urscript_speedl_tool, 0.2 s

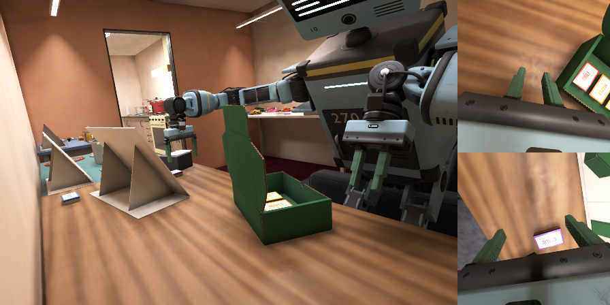R -215 218 1062, 1 100 1, -81 1 -58, 106. L 244 188 480, -39 87 -31, -62 1 79, 30. Base. Camera 321, -2 21 98, 99 11 0

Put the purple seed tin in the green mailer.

speedl(in_tool([-0.225, 0.061, 0.010, 0.01, -0.04, -0.22]), a=5) # right
rq_move(10) # right
speedl(in_tool([0.000, 0.000, 0.000, 0.00, 0.00, 0.00]), a=5) # left
rq_move(185) # left
set_base([0.000, 0.000, 0.00])
